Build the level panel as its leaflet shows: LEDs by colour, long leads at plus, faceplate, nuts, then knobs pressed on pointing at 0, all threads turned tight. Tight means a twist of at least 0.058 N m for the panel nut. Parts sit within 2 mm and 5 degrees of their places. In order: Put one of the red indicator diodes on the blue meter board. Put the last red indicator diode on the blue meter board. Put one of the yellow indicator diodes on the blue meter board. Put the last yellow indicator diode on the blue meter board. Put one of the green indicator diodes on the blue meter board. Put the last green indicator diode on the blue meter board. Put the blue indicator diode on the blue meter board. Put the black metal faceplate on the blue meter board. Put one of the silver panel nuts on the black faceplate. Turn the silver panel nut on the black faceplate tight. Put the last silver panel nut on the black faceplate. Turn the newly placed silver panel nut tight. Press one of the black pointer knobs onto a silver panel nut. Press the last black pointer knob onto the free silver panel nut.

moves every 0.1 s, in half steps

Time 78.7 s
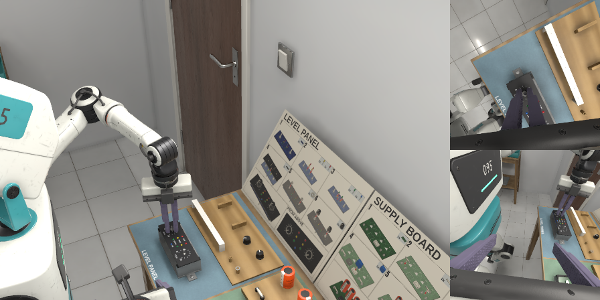C535 R444719430470561573593500538128e453739339 L458749510500600500599500512011e402676560

L500502500500612500500
L500502500500616500500
L500502500500616500500e501510502
L500502500500616500500
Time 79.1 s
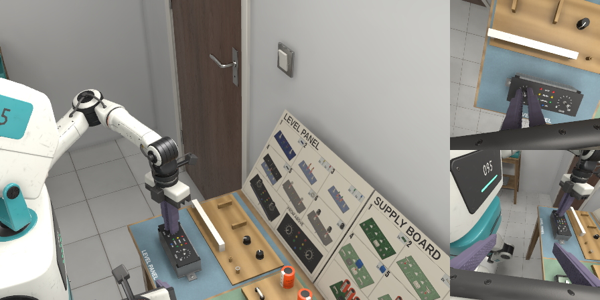C535 R444719430470561573593500538128e453739339 L458749510500600500574500433011e403679561

L500502500500614500500
L500502500500614500500
L500502500500616500500e501508502
L500502500500616500500
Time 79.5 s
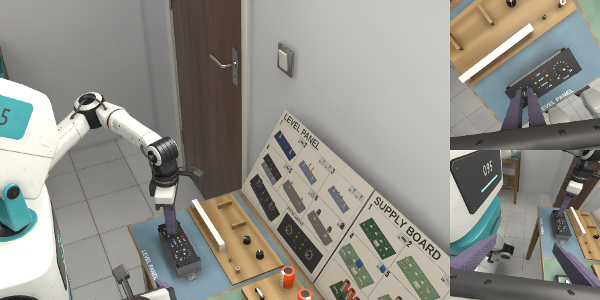C535 R444719430470561573593500538128e453739339 L458749510500600500486500401011e403682561

L500502500500616500500
L500502500500616500500
L500502500500616500500e501508502
L500502500500616500500
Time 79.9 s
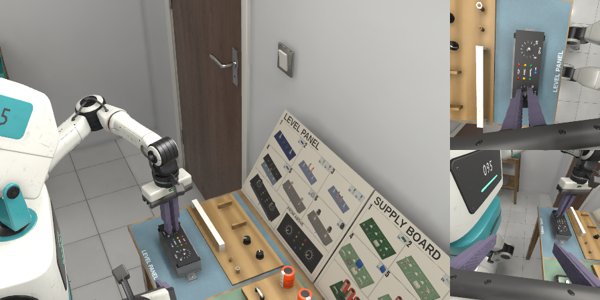C535 R444719430470561573593500538128e453739339 L458749510500600500415500447011e404684562

L500502500500616500500
L500502500500616500500
L500502500500616500500e500504500
L500502500500616500500
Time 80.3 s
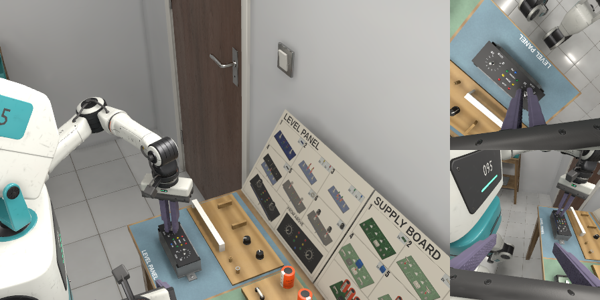C535 R444719430470561573593500538128e453739339 L458749510500600500402500521011e404686562

L500502500500614500500
L500502500500614500500
L500502500500616500500
L500502500500616500500e500502500
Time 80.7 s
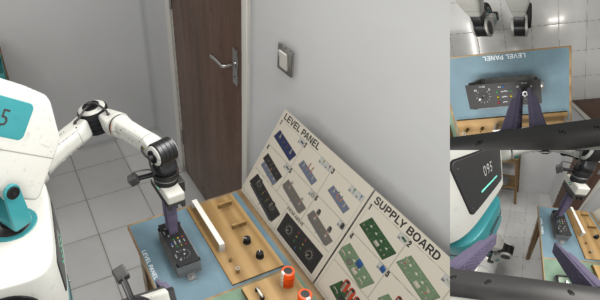C535 R444719430470561573593500538128e453739339 L458749510500600500463500593011e404688562

L500502500500616500500
L500502500500608500500
L500502500500568500500
hold
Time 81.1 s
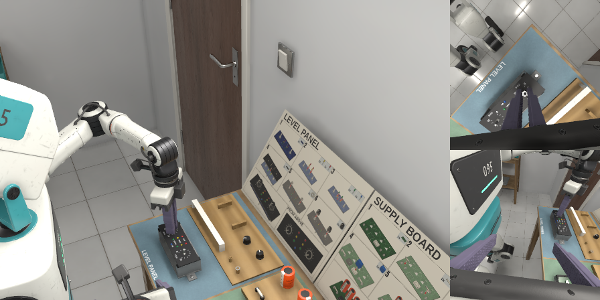C535 R444719430470561573593500538128e454739339 L458749510500600500523500597011e404689562

L500502500500504500500
hold
hold
L500502500500498500510
L500502500500498500507
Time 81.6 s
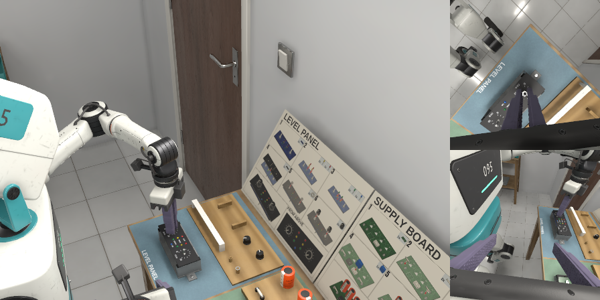C535 R444719430470561573593500538128e454739339 L458749510500600500525500597011e404689562

hold
hold
L500500500500492500500
L500500500500452500500
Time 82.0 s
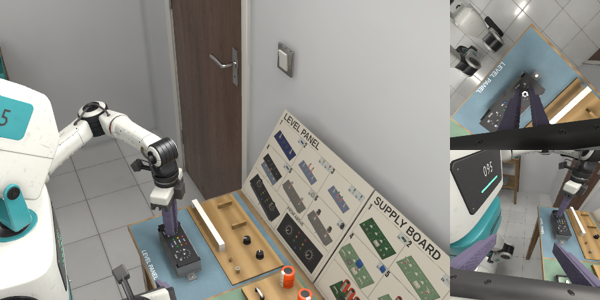C535 R444719430470561573593500538128e454739339 L458750510500600500522500597018e404689562

L500500500500408500500
L500500500500388500500e499486498
L500498500500384500500
L500498500500384500500
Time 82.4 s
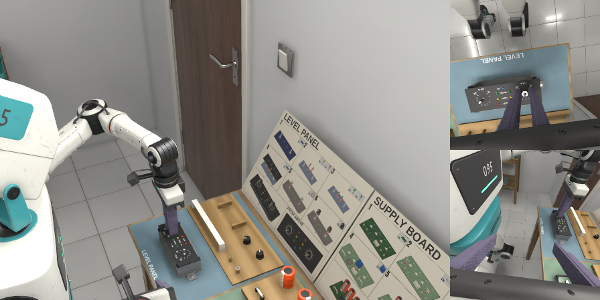C535 R444719430470561573593500538128e454739339 L458750510500600500448500586018e404687562

L500500500500384500500
L500500500500384500500
L500500500500386500500e497486500
L500500500500386500500
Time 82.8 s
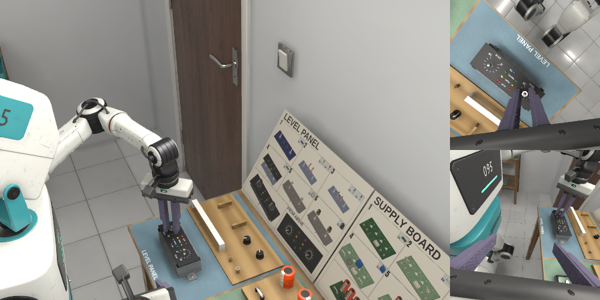C535 R444719430470561573593500538128e453739339 L458750510499600500401499516018e404685562

L502500499500384500500
L499500498500384500500
L500500500499384498500
L500500500499384498500e496490501
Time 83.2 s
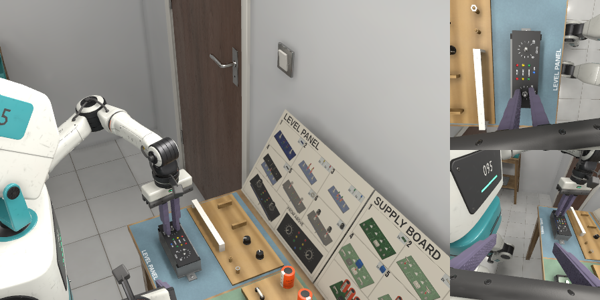C535 R444719430470561573593500538128e453739339 L458750510500600500425500434018e404684562

L500500500500384500500
L500498500500384500500
L500500500500384500500e497486497
L500500500500386500500
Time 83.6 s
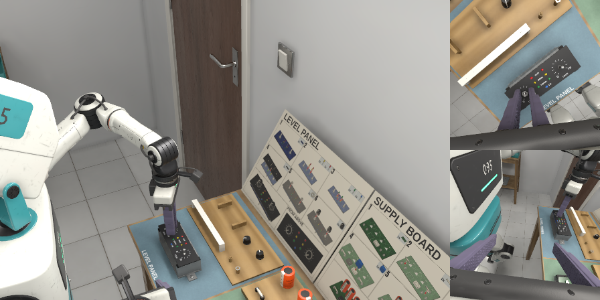C535 R444719430470561573593500538128e453739339 L458750510500600500502500400018e403681561

L500498500500386500500
L500498500500384500500
L500500500500384500500
L500500500500384500500e499484496
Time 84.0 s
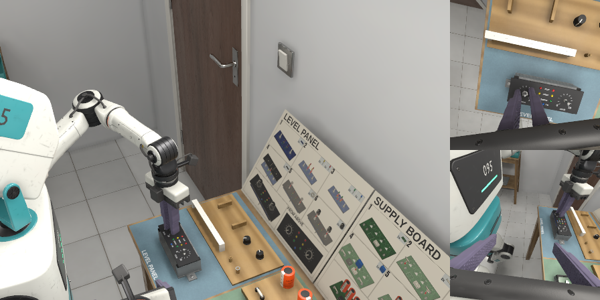C535 R444719430470561573593500538128e453739339 L458749510500600500578499437018e403679561

L500500500500384500500
L500500500500384500500
L500500500500392500500
L500498500500434500500
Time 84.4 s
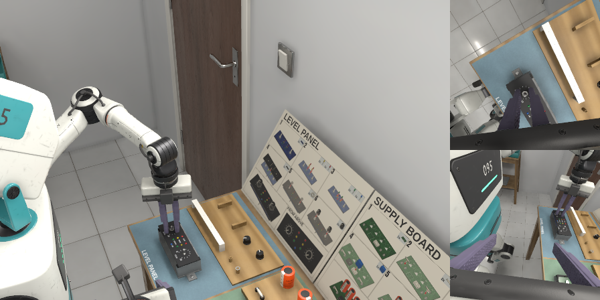C535 R444719430470561573593500538128e453739339 L459749510501600500598499517018e402677560

L500500500500478500500
hold
hold
L500500500500500500482
hold
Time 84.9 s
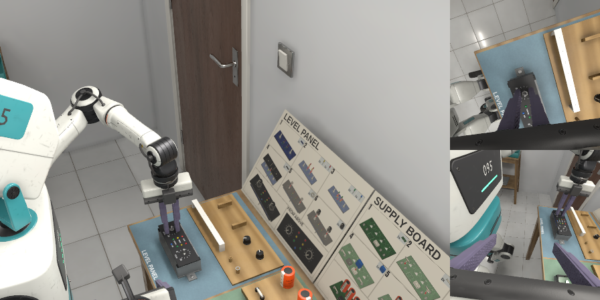C535 R444719430470561573593500538128e453739339 L459749510501600500596499527018e402676560

hold
hold
hold
hold
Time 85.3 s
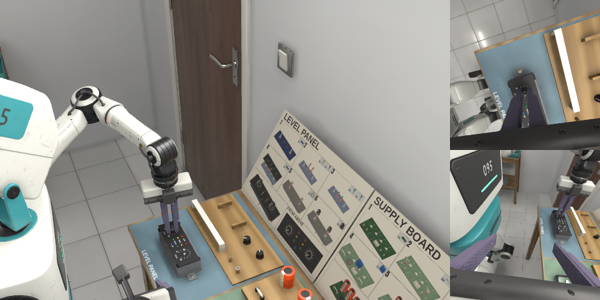C535 R444719430470561573593500538128e453739339 L459749510501600500596499527011e402676560

L500500500500508500500
L500500500500548500500e502500499
L500500500501592502500
L500500500500612500500
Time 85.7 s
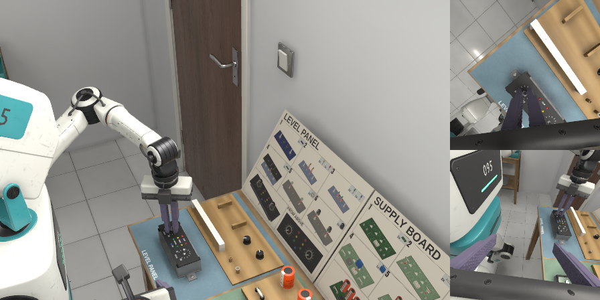C535 R444719430470561573593500538128e453739339 L459749510500600500598500481011e403677560

L500500500500614500500
L500500500500614500500
L500500500500616500500e501508502
L500500500500616500500
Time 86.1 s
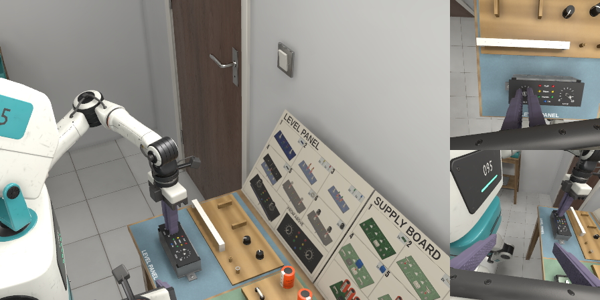C535 R444719430470561573593500538128e453739339 L459749510500600500558500419011e403680561

L500500500500616500500
L500500500500616500500
L500500500500616500500e501508502
L499500498500616500500
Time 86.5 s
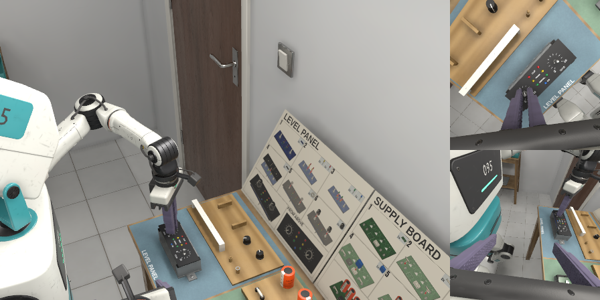C535 R444719430470561573593500538128e453739339 L459749510500600500465500406011e403682561

L500500500500616500500
L500500500500616500500
L500500500500616500500e502502499
L500500500500616500500
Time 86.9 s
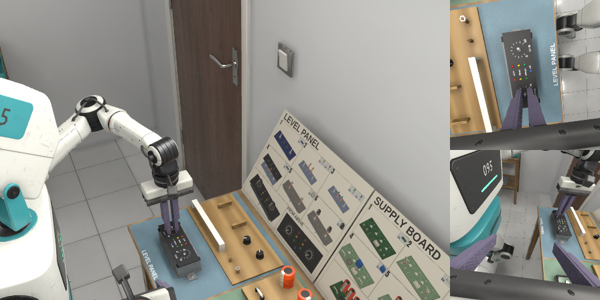C535 R444719430470561573593500538128e453739339 L458749510500600500405500467011e404684562

L500500500500614500500
L500500500500614500500
L500500500500616500500
L500500500500616500500e500502500
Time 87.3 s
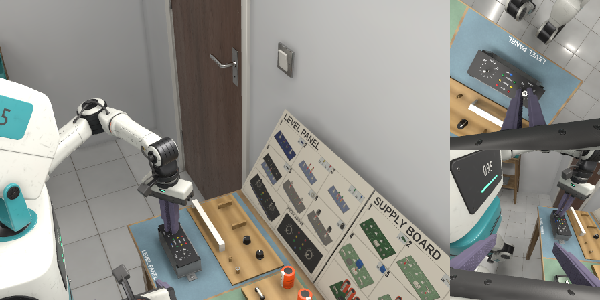C535 R444719430470561573593500538128e453739339 L459749510500600500414500551011e404687562

L500500500500616500500
L499500498500616500500
L499500498500616500500
L499500498500616500500
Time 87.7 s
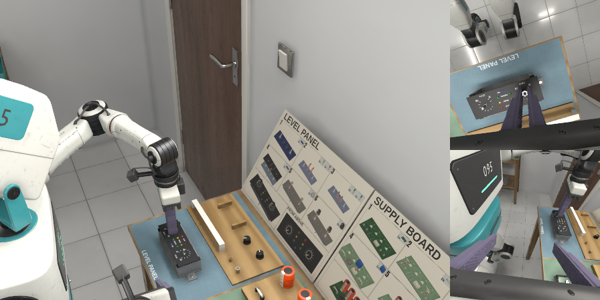C535 R444719430470561573593500538128e454739339 L459749510500600500473500596011e404688562

L500500500500608500500
L500500500500568500500e498498501
hold
hold
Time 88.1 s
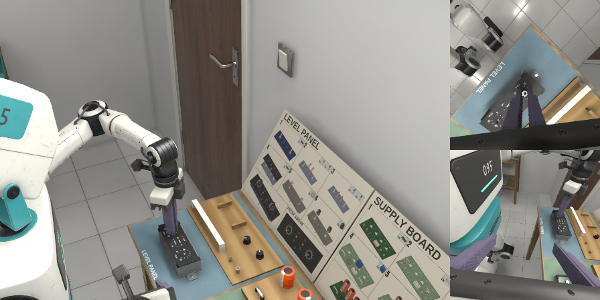C535 R444719430470561573593500538128e453739339 L459749510500600500524499597011e404689562

hold
L498500501500500500510
L498500501500500500507
hold
L500500500
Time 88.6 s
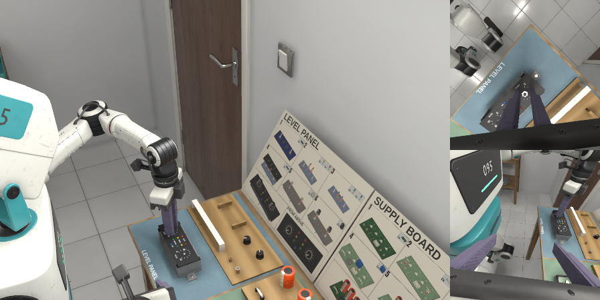C535 R444719430470561573593500538128e453739339 L458749510500600500525499597021e404689562

L502500499500474500500
L502500499500428500500
L500500500500396500500
L500500500500386500500
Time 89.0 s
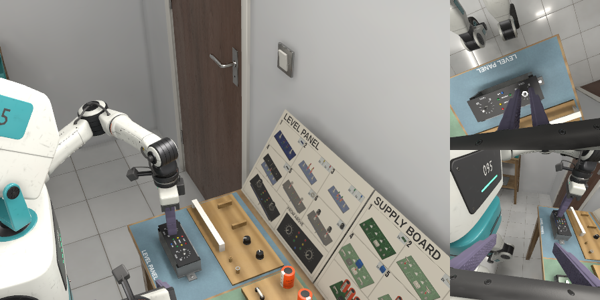C535 R444719430470561573593500538128e453739339 L458750510500600501468499595018e404688562

L500500500500384500500e499488498
L500500500500384500500
L499500498500384500500
L499500498499384498500
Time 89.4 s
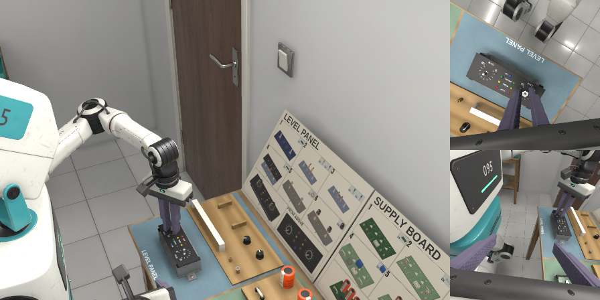C535 R444719430470561573593500538128e453739339 L458749510500600501407499536018e404686561

L500500500499384498500
L500500500500384500500e497486500
L500500500500384500500
L500498500500386500500
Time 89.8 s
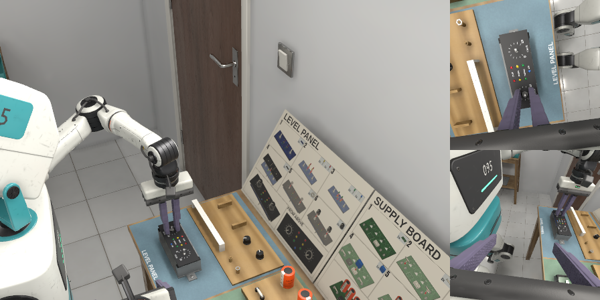C535 R444719430470561573593500538128e453739339 L458749510500600500412500452018e404684561

L498500501500386500500
L500500500500384500500e497490500
L502500499499384498500
L502500499500384500500
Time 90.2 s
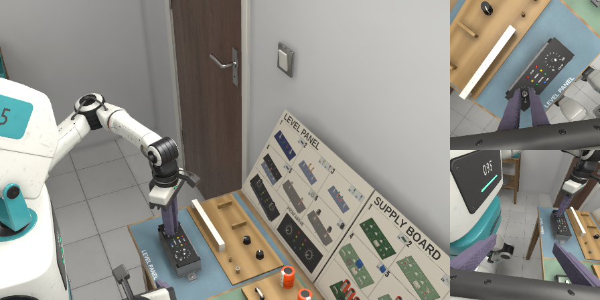C535 R444719430470561573593500538128e453739339 L458749510500600500480500402018e403683561

L500500500500384500500e496484498
L500500500500384500500
L500498500500384500500
L500500500500384500500
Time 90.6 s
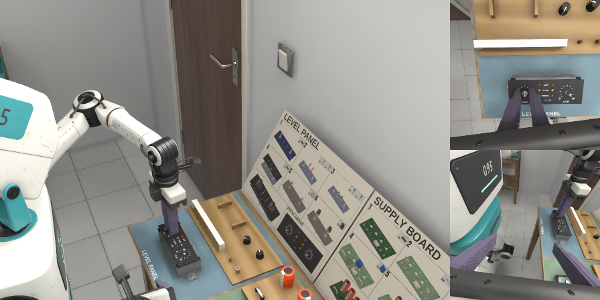C535 R444719430470561573593500538128e453739339 L458749510500600499554500416018e403680561

L500500500500386500500
L500500500500386500500e497484497
L500500500500384500500
L500500500500384500500
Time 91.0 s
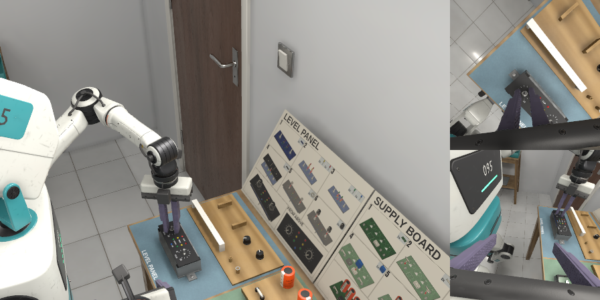C535 R444719430470561573593500538128e453739339 L458749510501600500600499498018e402677560

L500500500500410500500
L500500500500456500500
hold
hold
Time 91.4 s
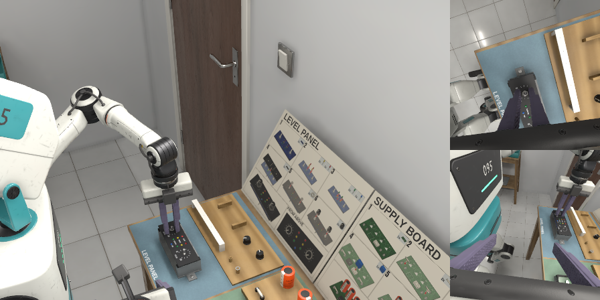C535 R444719430470561573593500538128e453739339 L458749510501600500596499528018e402676560

L500500503501502502482
hold
L500500500500500500500
hold
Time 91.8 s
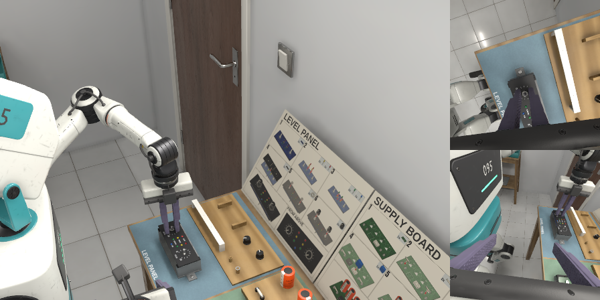C535 R444719430470561573593500538128e453739339 L459749510500600500596500527011e402676560

hold
hold
L500500500500508500500
L500500500500548500500
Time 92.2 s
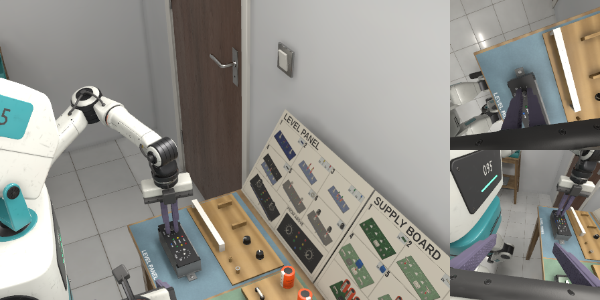C535 R444719430470561573593500538128e453739339 L458749510500600500598500521011e402676560

L500500500500592500500
L500500500500612500500e501508502
L500500500500616500500
L500500500500616500500
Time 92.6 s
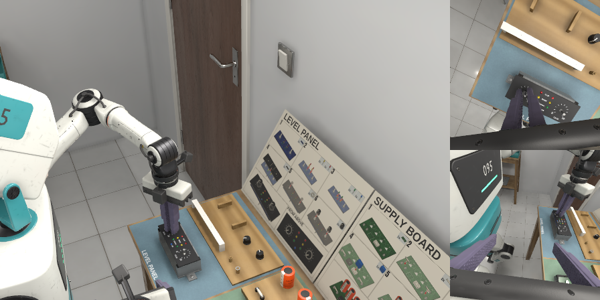C535 R444719430470561573593500538128e453739339 L458750510500600500581500441011e403679561

L500500500500616500500
L500500500500614500500e501508502
L500500500500614500500
L500500500500616500500
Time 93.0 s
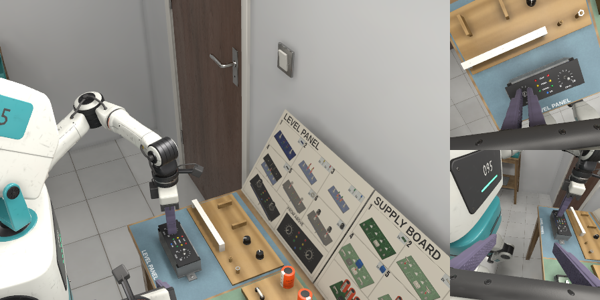C535 R444719430470561573593500538128e453739339 L458750510500600500508500400011e403681561

L500500500500616500500
L500500500500616500500e503508500
L500500500500616500500
L499500498500616500500
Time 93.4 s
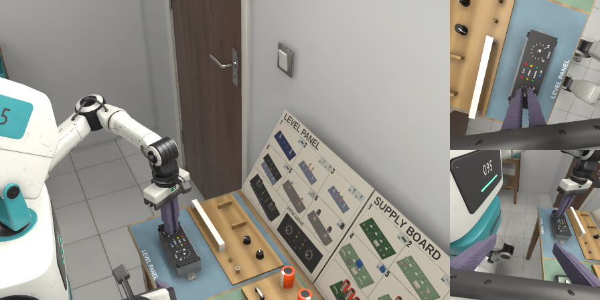C535 R444719430470561573593500538128e453739339 L459750510500600500436500423011e404684562

L499500498500616500500
L500500500500616500500e502502499
L500500500500616500500
L500500500500616500500
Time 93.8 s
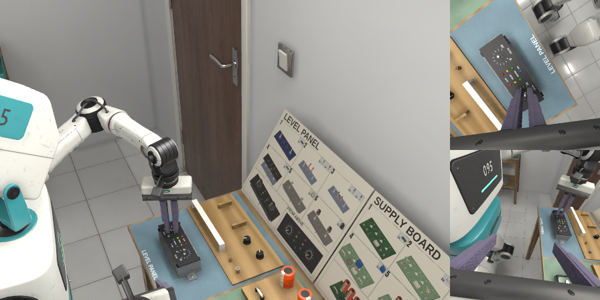C535 R444719430470561573593500538128e453739339 L458750510500600500401500510011e404685562

L500500500500616500500
L500500500500614500500
L500500500500614500500e502502499
L500500500500616500500
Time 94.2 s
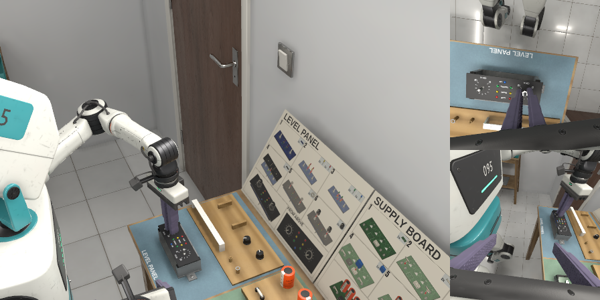C535 R444719430470561573593500538128e453739339 L458750510500600500443500582011e404687562

L500500500500616500500
L500500500500616500500
L500500500500608500500
L500500500500568500500
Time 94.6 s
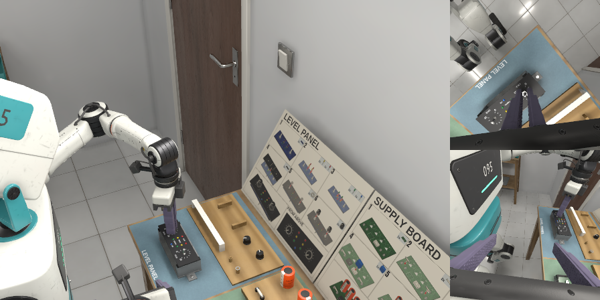C535 R444719430470561573593500538128e454739339 L458750510500600500520500598011e405689562

L500500500500524500500
hold
hold
L500500500500500500510
L500500500500500500507
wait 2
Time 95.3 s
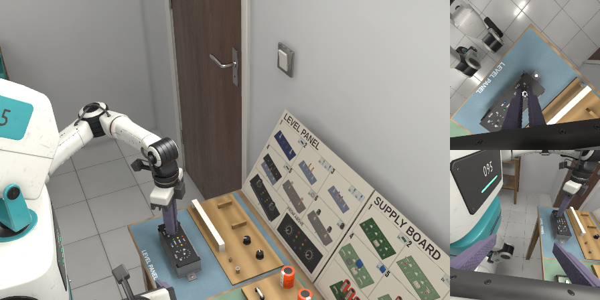C535 R444719430470561573593500538128e454739339 L458750510500600500525500597018e405690562

hold
hold
L500500500500474500500e498494501
L500500500500428500500
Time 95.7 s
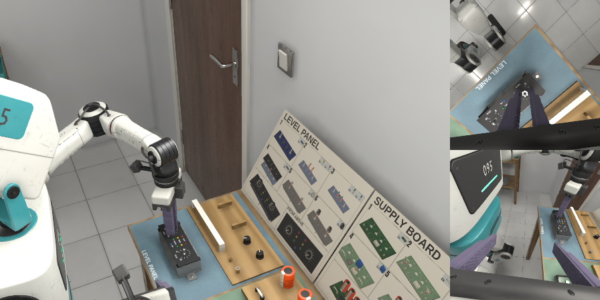C535 R444719430470561573593500538128e453739339 L459750510500600500510500600018e405689562

L500500500500396500500
L500500500500386500500e497490500
L500500500500384500500
L500498500500384500500
